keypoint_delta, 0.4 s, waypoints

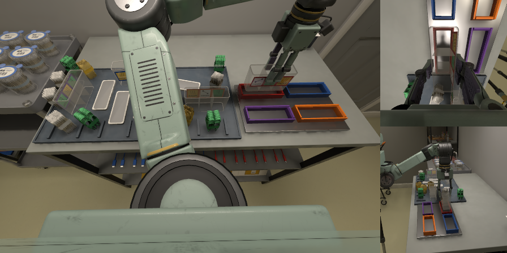R 260 319 389, 0 100 0, 3 0 -100, 45. Base. Head -1 60. Camera 432, 0 87 50, 100 0 0

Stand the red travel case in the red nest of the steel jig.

R500504500501500496499500504 B500500500 E499499
